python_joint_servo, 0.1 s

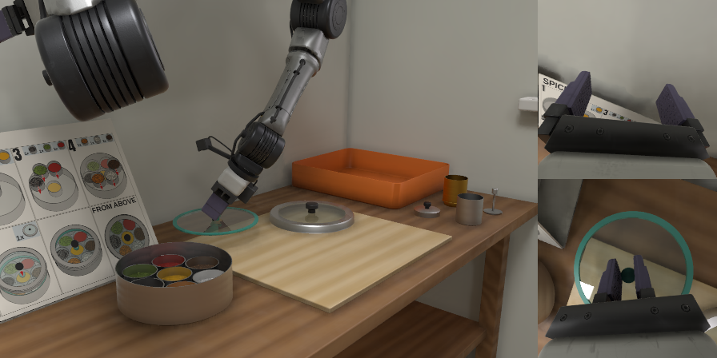R joints 14 48 -101 93 -47 -41 -73, 188 -244 73, 53 27 -81, 45 -89 0, 20. L joints -32 4 -44 137 -73 -55 -122, 281 80 441, 95 14 -27, 18 -98 12, 94. Torso joints 738. Base. Camera -601 572 429, 60 -76 -25, -79 -62 0
right.servo_j([0.238, 0.841, -1.764, 1.618, -0.826, -0.710, -1.270])
right.gripper.move(0.020)
left.servo_j([-0.564, 0.070, -0.771, 2.400, -1.273, -0.953, -2.123])
left.gripper.move(0.094)
torso.move(0.738)
base.move(0.000, 0.000, 0.000)

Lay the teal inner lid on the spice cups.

right.servo_j([0.245, 0.862, -1.768, 1.665, -0.805, -0.727, -1.298])
right.gripper.move(0.011)
left.servo_j([-0.564, 0.069, -0.771, 2.399, -1.274, -0.953, -2.122])
